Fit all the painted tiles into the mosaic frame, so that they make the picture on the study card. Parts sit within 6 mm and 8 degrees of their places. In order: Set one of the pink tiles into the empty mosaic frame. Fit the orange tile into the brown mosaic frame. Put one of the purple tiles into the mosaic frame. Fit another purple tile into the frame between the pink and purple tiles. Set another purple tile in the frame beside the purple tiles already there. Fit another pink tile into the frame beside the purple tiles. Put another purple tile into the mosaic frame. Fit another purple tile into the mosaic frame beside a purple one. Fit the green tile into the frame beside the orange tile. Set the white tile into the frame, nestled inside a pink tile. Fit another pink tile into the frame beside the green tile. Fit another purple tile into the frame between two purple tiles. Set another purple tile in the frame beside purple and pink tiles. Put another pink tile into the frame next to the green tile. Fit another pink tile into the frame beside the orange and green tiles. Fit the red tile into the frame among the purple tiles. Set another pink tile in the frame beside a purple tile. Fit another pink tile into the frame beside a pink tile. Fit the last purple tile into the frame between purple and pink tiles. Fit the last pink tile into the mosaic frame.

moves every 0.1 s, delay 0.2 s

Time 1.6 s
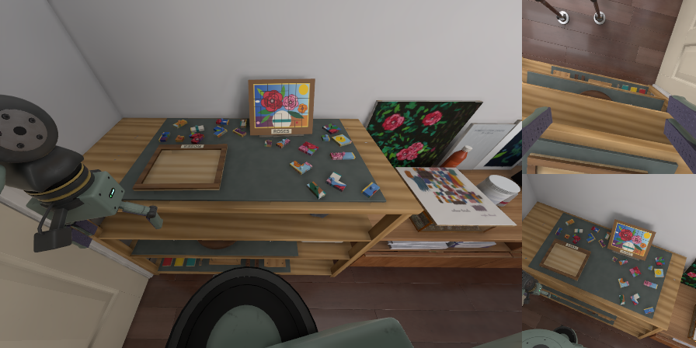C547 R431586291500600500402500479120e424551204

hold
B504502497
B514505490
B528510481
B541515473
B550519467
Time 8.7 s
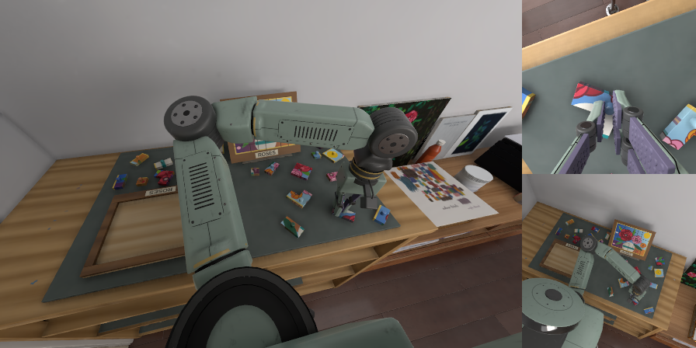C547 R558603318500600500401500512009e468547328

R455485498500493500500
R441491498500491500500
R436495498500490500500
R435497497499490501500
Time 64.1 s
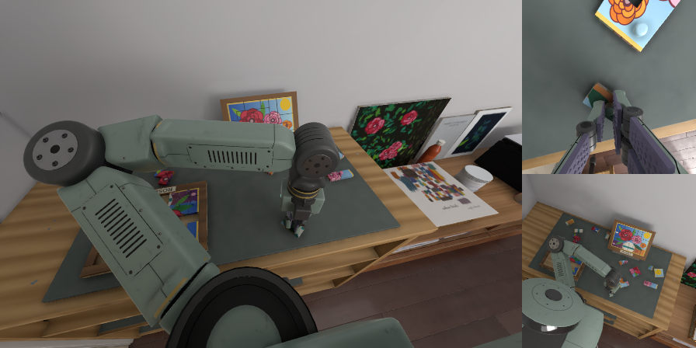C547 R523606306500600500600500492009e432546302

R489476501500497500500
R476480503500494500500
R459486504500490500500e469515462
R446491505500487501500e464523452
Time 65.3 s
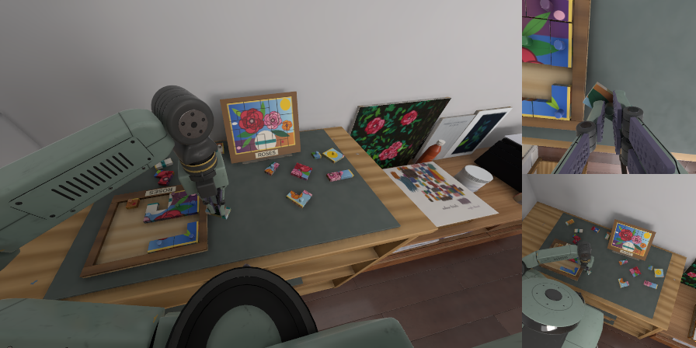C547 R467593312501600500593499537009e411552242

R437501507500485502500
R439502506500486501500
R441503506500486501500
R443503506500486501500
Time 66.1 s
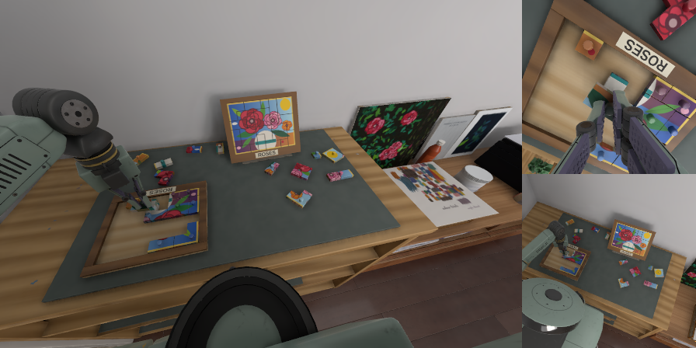C547 R417595316501600499570500571009e413553228

R486506502501497501500
R494507501
R498506501
hold
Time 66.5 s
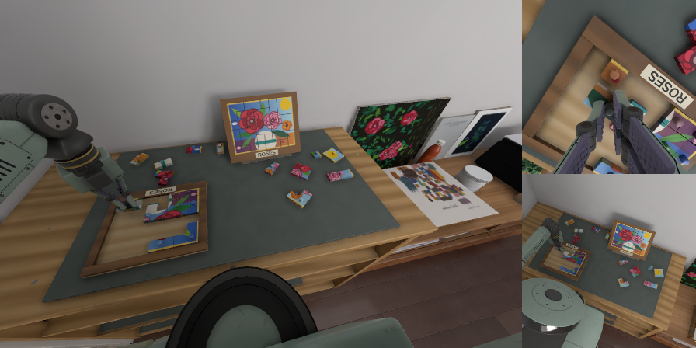C547 R410598317501600500565499576009e413554228

hold
hold
R501505501
R502511501
R502513500
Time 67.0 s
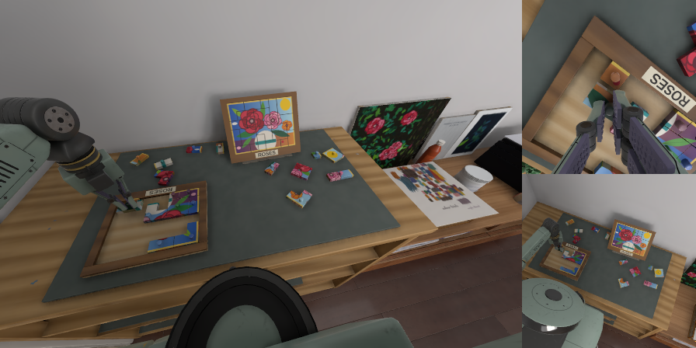C547 R410599317500600500566500576009e413555228

R501511500
R500509500
R499506500500501500510
R500503500500500500509
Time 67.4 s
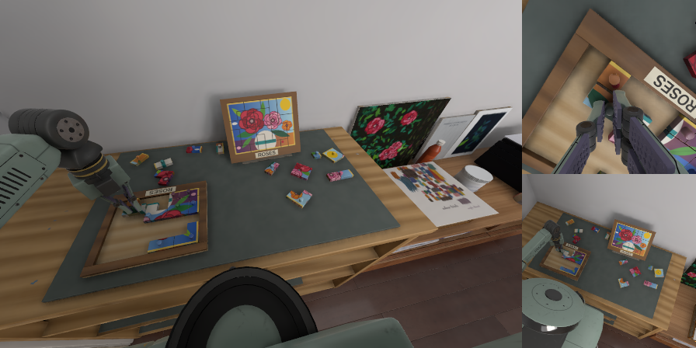C547 R410604317500600500566500575009e412557228

R500501500500500500500
hold
hold
hold
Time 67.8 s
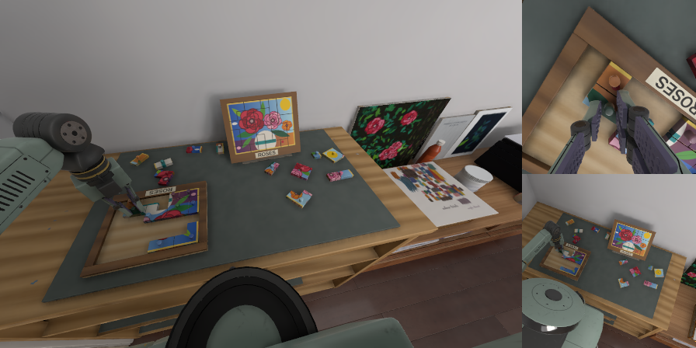C547 R410605317500600500566500575018e412558228

R500488500
R500477501500500500510
R500477510500498500500
R500485522500495500500
R500492538500492500500
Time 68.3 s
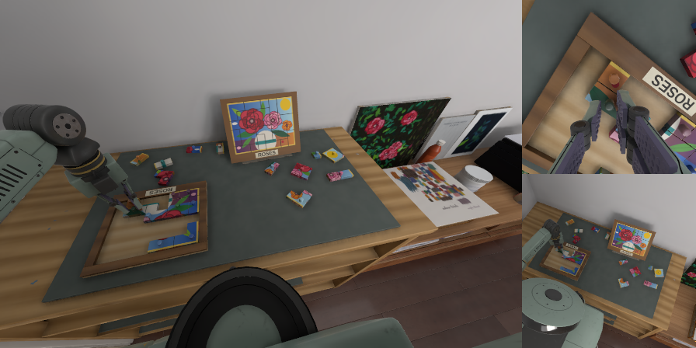C547 R410599318500600500566500575022e413554230

R500497550500490500500
R500500555500489501500
R500502555500488501500
R500504554500488501500
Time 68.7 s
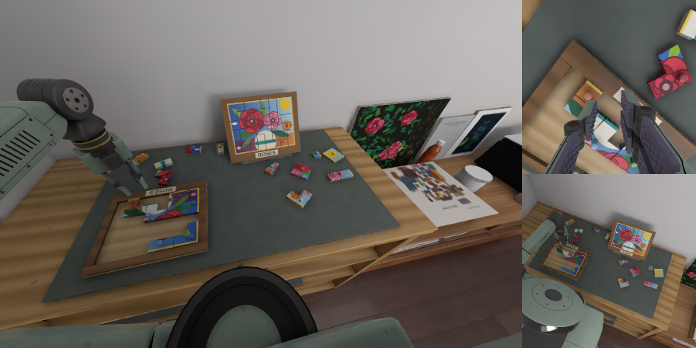C547 R410596335501600500556500583028e412550249

R500505551501489501500
R500505546501490500500
R500505539501492500500
R500505529501494501500
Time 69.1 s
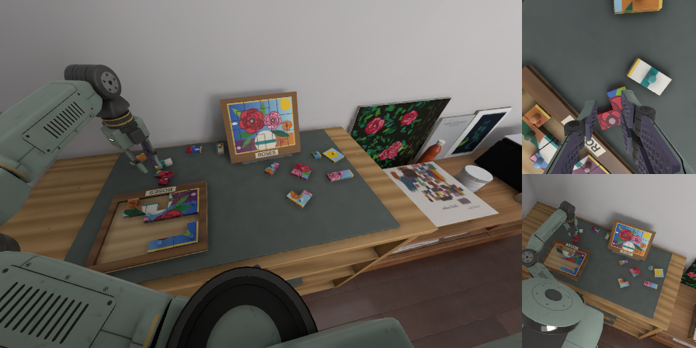C547 R410597357500600499541500591028e415550271

R499504519501496501500
R499502508
hold
R500500500
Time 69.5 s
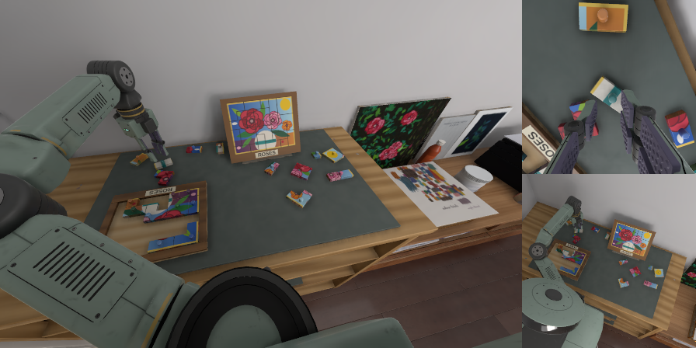C547 R410599368500600500534500594028e417551280

hold
R500501500
R500507500
R500514499
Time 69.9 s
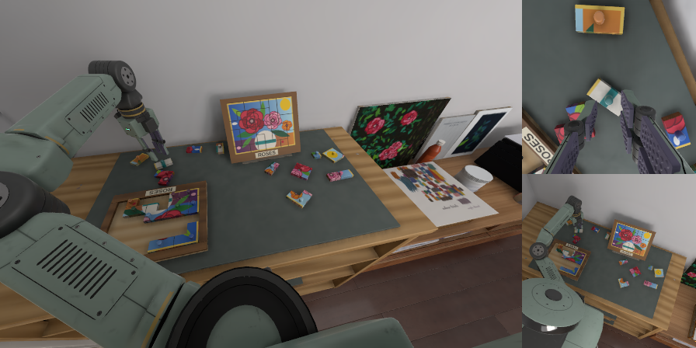C547 R410599369500600500534500594028e417551279

R500516499
R500514500500500500472
R500509501e498508501
R500505500
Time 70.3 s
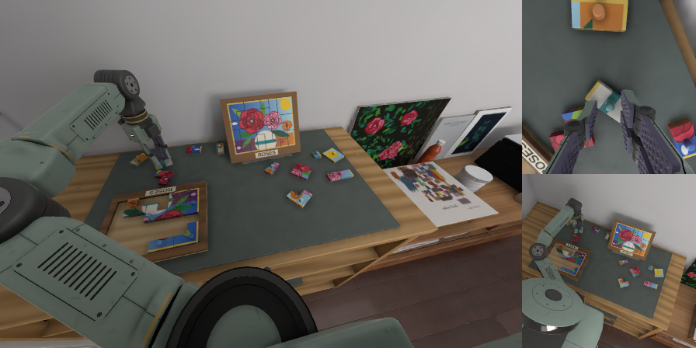C547 R410605368500600500534500594027e416554279

hold
R500500500
hold
hold
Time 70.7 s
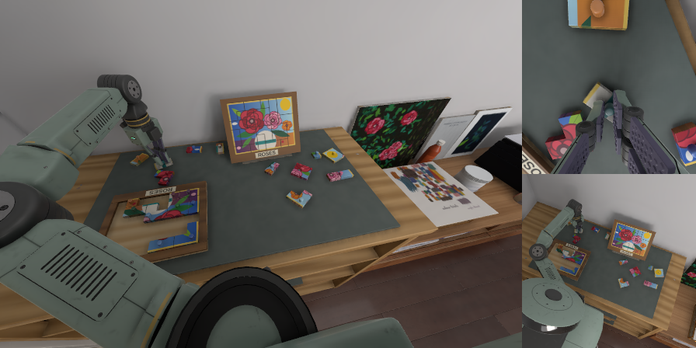C547 R410606368500600500534500594009e416556279

R500488500
R501477499500501500500
R503475495500506500500
R504480489500513500500
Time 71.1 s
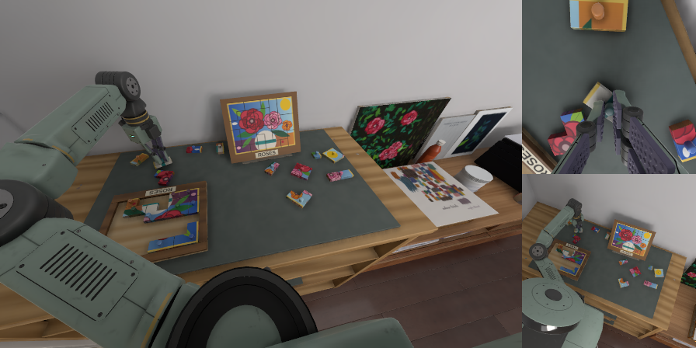C547 R410602368500600500534500594009e416553279

R507486482500523500500
R509493477499530500500
R510496474499533500500
R511499473499534499500
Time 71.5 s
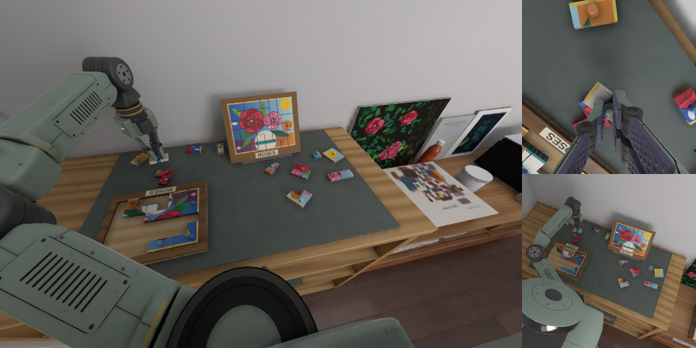C547 R413595361499600500562500579009e415551272

R511499473500534499500
R511500474500534499500
R511500473499534500500
R511500474499534500500e497501476
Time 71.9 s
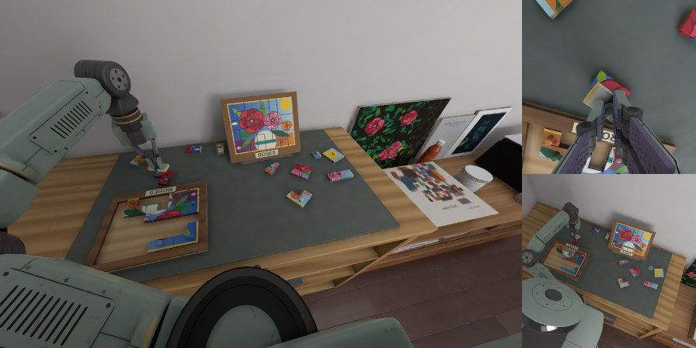C547 R418595350500600501592500539009e412552261

R511501474499534500500e499496474
R510501474499534499500e499499476
R510501474499533499500
R510501476500531499500e500501477
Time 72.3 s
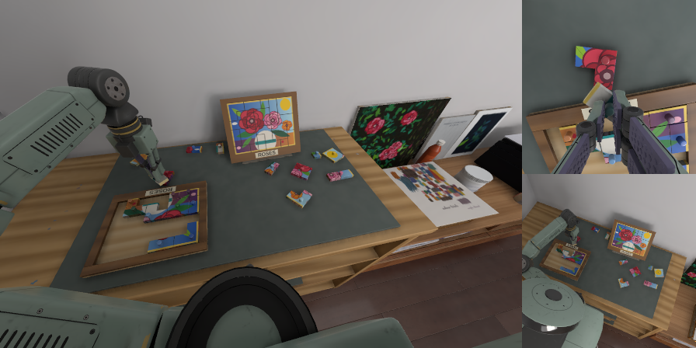C547 R422595338499600500599501489009e411552251

R509502478500529500500e502495477
R508502479500527500500e502498480
R507502484499521500500
R504504489499514499500
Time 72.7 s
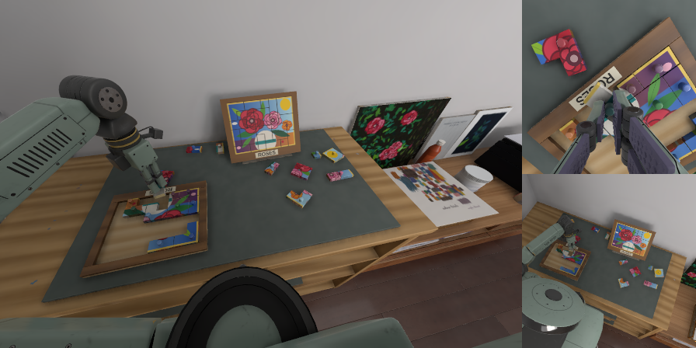C547 R426596329499600501585501447009e411552241

R502506494500508499500
R501507497500503500500
R500505499
R500502501
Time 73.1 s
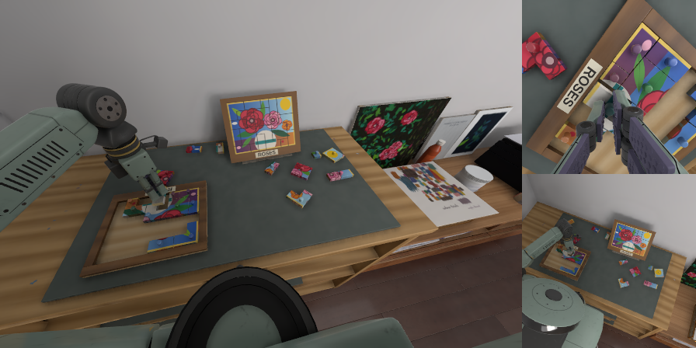C547 R428598325500600500576500436009e411554238

hold
hold
R500505499
R500511499500499500500
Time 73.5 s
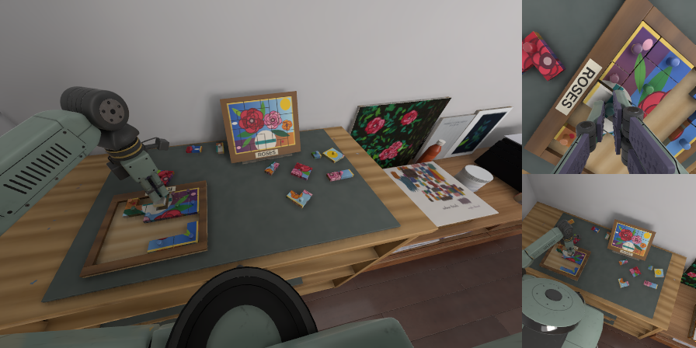C547 R428598325500600500577500436009e411555238

R500513500
R500512500
R500509500
R500506500500500500510
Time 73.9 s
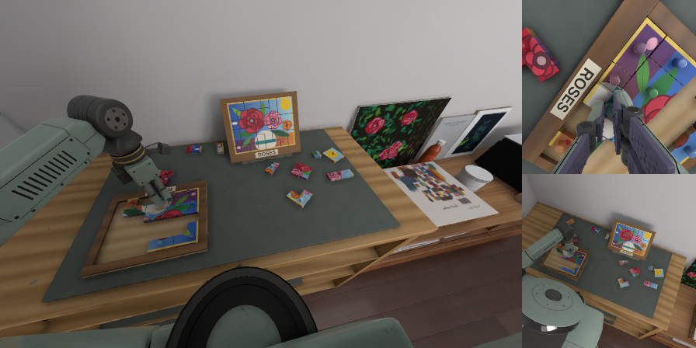C547 R428603325500600500577500436009e411557238

R500502500500500500509
hold
hold
hold
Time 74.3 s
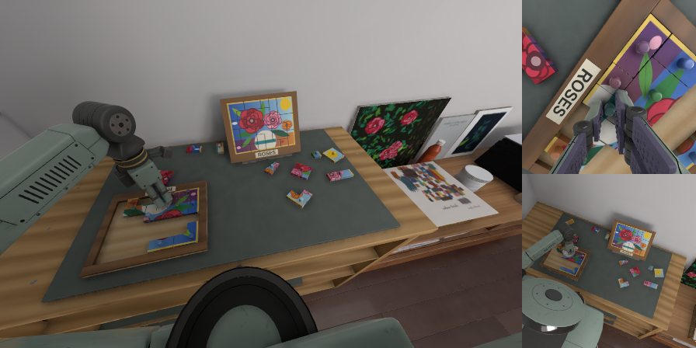C547 R428605325500600500577500436018e410558238

hold
R500489500
R501478502500499500510
R505477512501495499500
R511484524501491498500
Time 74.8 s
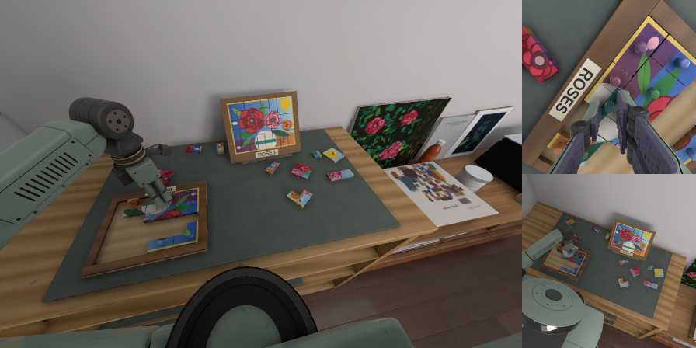C547 R428600326500600500578500437019e411555238

R518490541502484497500
R525495554502479496500
R528499560502477496500
R527501560502476496500
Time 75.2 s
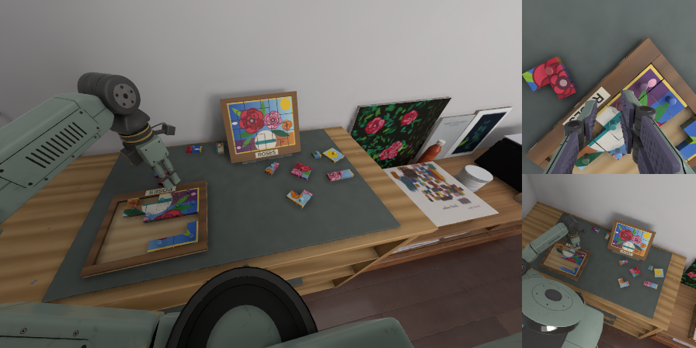C547 R435595342504600503589497455028e412550254

R528502561502475495500
R528504561502476494500
R526505557502478495500
R524505554502479495500
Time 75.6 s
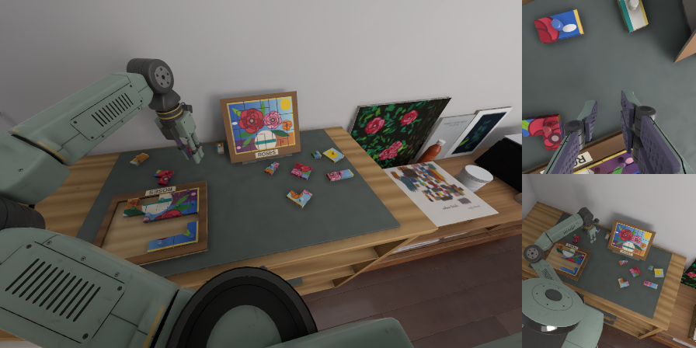C547 R447596368510599506599491489028e418548278

R521505545502482495500
R516505535501486496500
R509504522501491498500
R504502511501495499500
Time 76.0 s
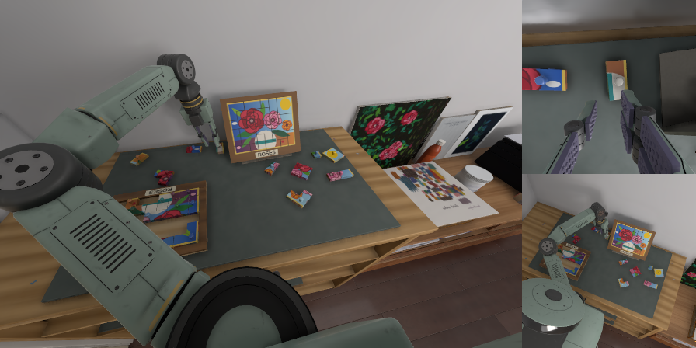C547 R456597387515598510598484515028e425550294

R501501504
hold
hold
hold
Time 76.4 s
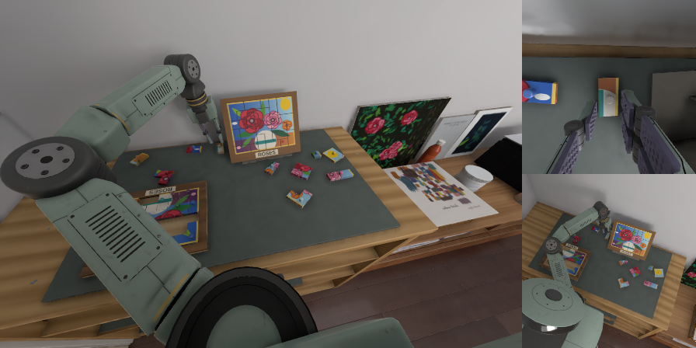C547 R457598390515598512597483520028e427550296

R501507500
R503514501
R503516502
R502513502500500500472
R501509501
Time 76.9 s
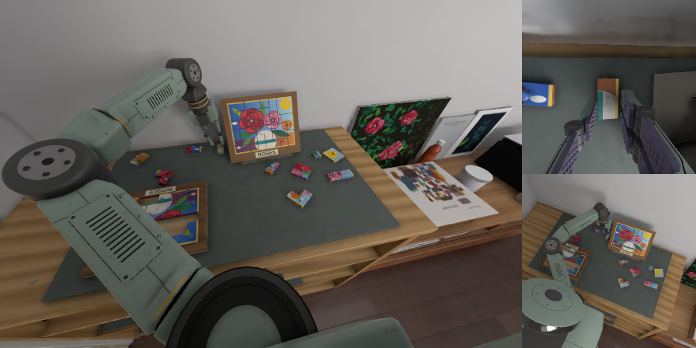C547 R458602391515598512597483519028e426552297

R501505501
hold
hold
hold
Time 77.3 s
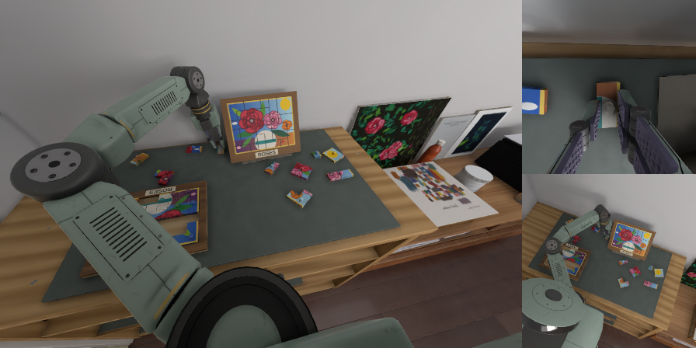C547 R459605391515598512597483519012e426553297

hold
hold
R498489498
R496478496
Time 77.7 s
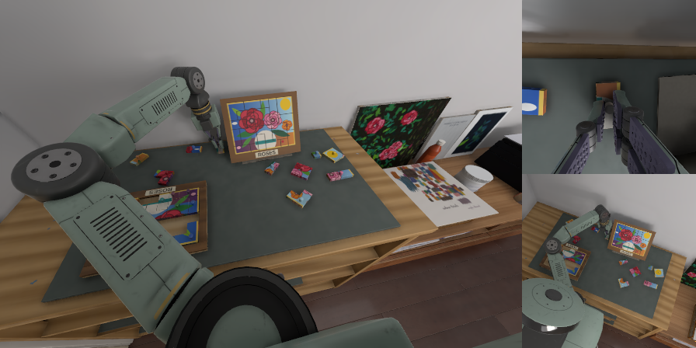C547 R458605391515598512597483519009e426553297

R493475492500496500500
R489481485499491501500
R482487472497482501500
R474492460496473501500e482493462
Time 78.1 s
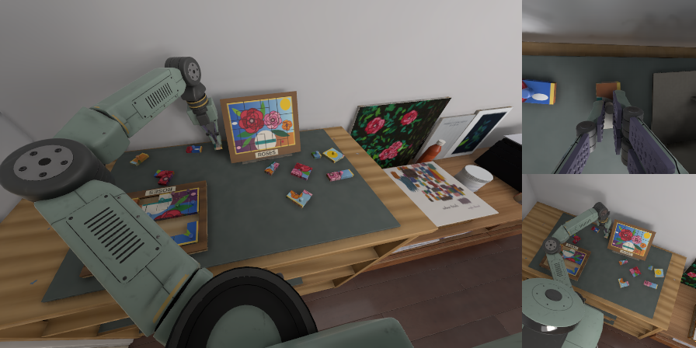C547 R456597389514598512596483523009e425548293

R470495454497468500500e479499456
R470497454497467500500e483497454
R470499454497467501500e485503456
R470499452497466501500e487503453
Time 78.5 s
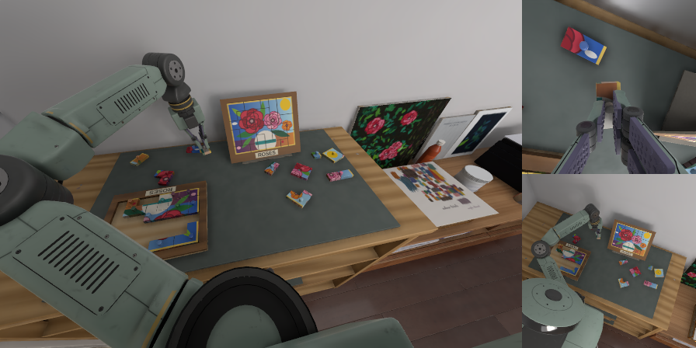C547 R445594372508599513579486560009e418546275

R470500453498467500500
R470500454499467501500
R471501455500468501500e496505454
R473502457500470501500e496511457
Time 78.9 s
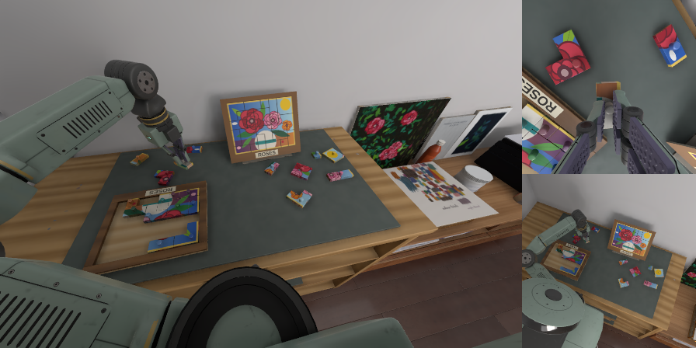C547 R433594351500599513541488591009e414545253

R474503460500472500500
R476503463501474501500
R481503471501479501500
R487504481501486500500
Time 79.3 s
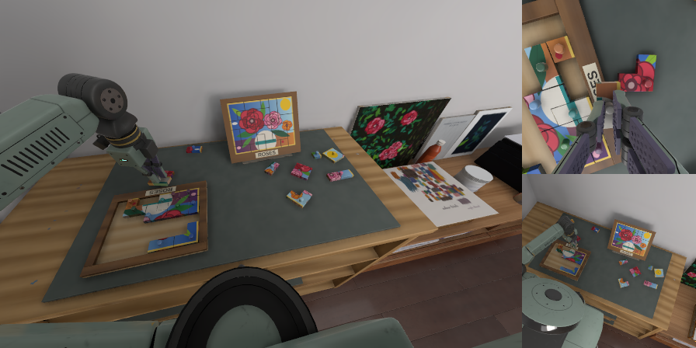C547 R421595333494599512498487599009e414547234

R494506491500493500500
R497507496
R499505499500499500500
R500502500
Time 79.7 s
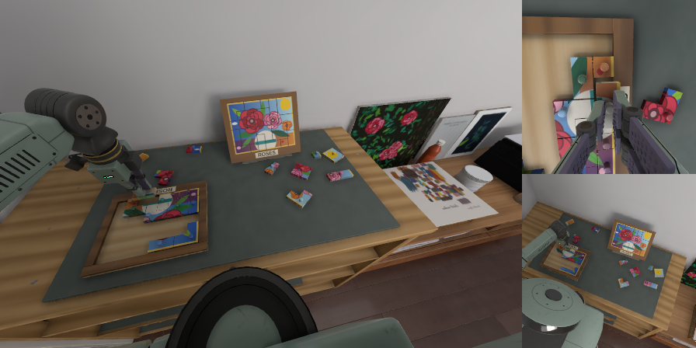C547 R416597326491599512480486597009e415547229

hold
hold
R500506500
R500511500500501500500
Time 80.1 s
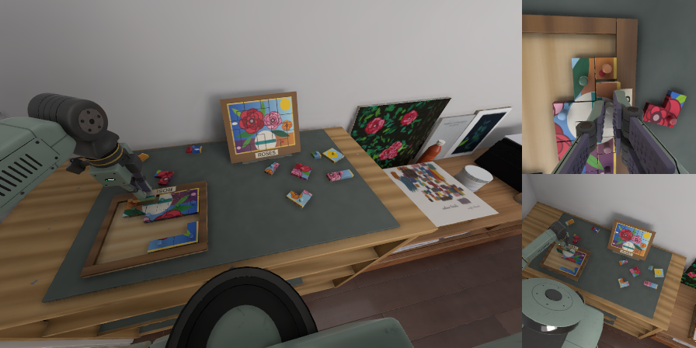C547 R416598326491599512479486597009e415547228

R500513500
R500512500
R500509500
R500505500
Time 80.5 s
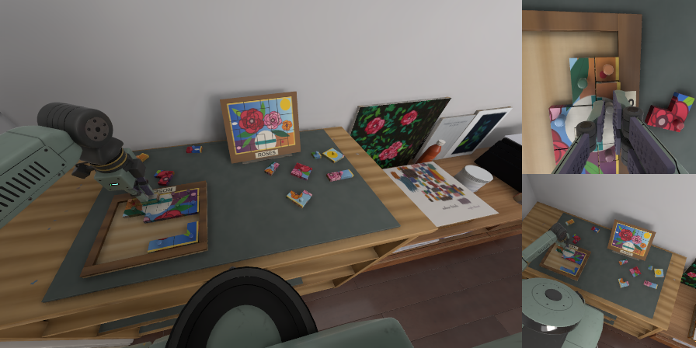C547 R416603326491599512480486597009e414549228

R500502499
hold
R500501500
hold
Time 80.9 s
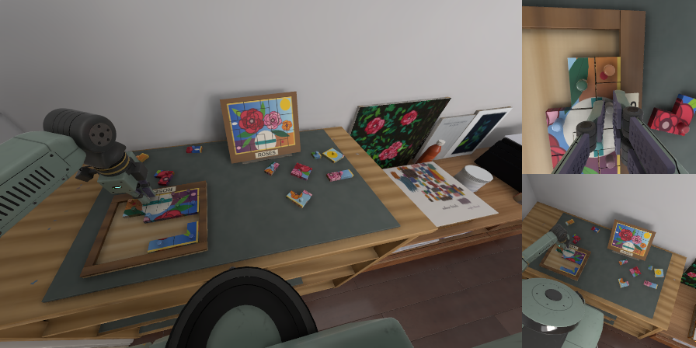C547 R416604325491599513480486597009e414550228

R500501500500500500510
R500501500500500500509
hold
hold
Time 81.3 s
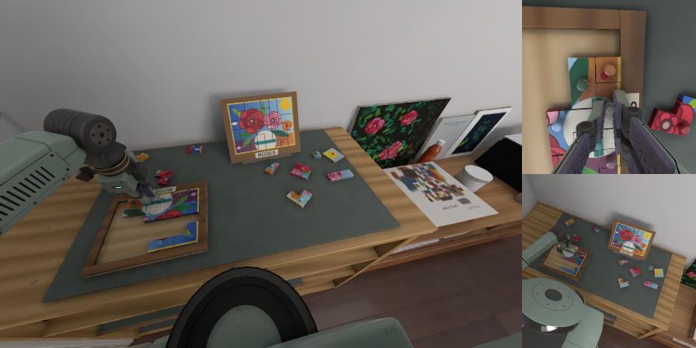C547 R416604325491599512480486597013e414550228

R501498500
R502488498
R503478499500500500510
R504479508499501500500
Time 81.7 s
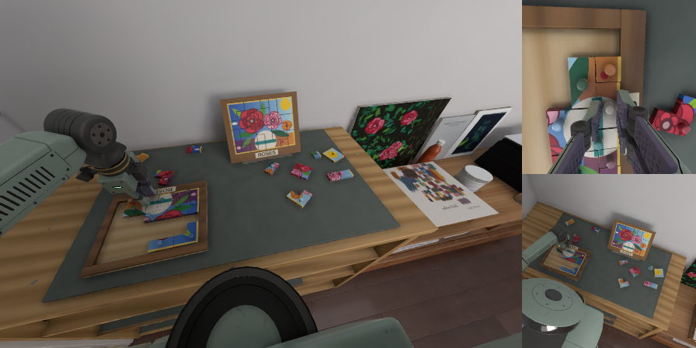C547 R417602325491599512480486597018e415549228

R507486521498503499500
R510493538497505499500
R512497550497506499500
R514499556497507499500
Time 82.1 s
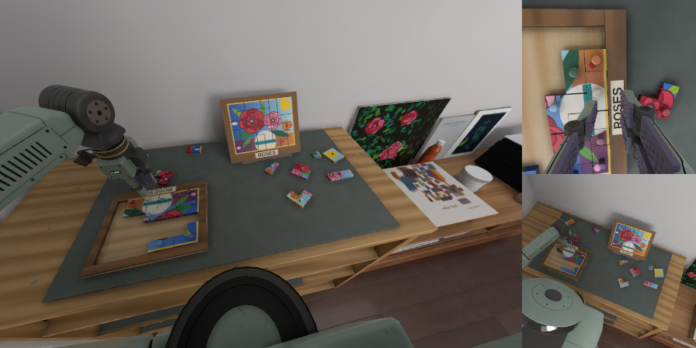C547 R419596334492599510484489598028e414545238

R514501557497507499500
R514502557497506498500
R514503556497506498500e511509562
R514504555498507499500
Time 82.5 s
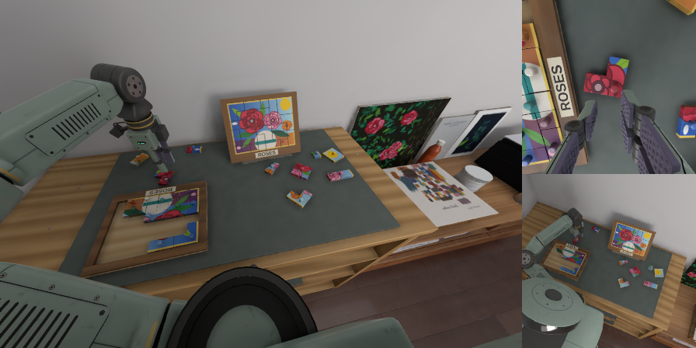C547 R425596358496600505493495600028e416544266

R513505551498507499500
R512505547498506499500
R510506541499505499500
R507505530500503499500
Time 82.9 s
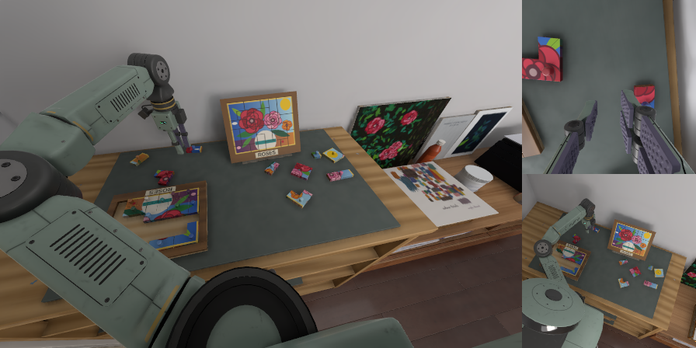C547 R431597380499600501503500600028e424548291

R503503518500502500500
R501501509
hold
hold
